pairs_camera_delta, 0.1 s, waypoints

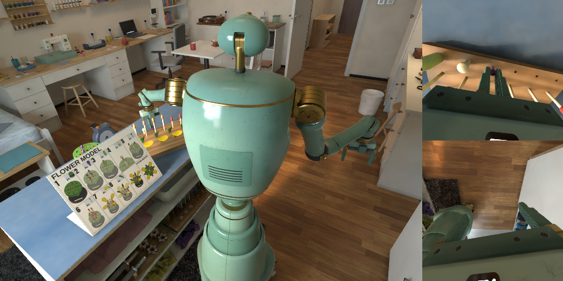R 730 99 1253, 7 82 57, 95 12 -28, 110. L -378 -94 1603, 6 82 57, 84 -35 41, 11. Base. Camera 876, -5 -82 -57

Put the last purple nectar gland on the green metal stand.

R: position x=+0 y=+0 z=+0 rotation rx=-0.3 ry=-0.1 rz=+0.0 | L: position x=-6 y=-45 z=-33 rotation rx=-0.2 ry=-0.3 rz=+0.1 grip=-11 | base forward=+0 left=+0 turn_left=-0.1
